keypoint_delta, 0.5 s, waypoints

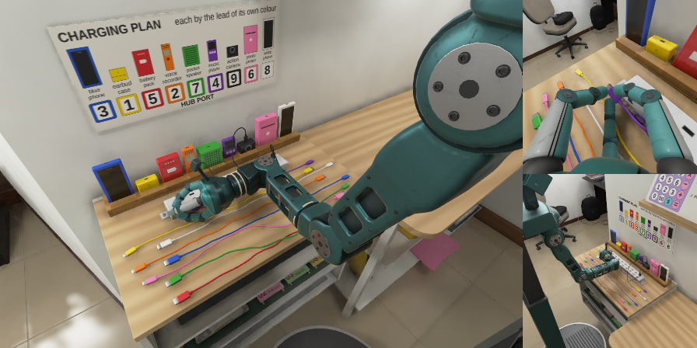R -204 538 460, -87 48 -4, 27 55 79, 13, tips 0 -12 149, 13 8 152, -14 8 152. Base. Camera 592, 1 67 74, 100 -1 0

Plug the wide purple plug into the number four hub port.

R495511507505509512498494492t500500500i493496496m507496496 B500500500
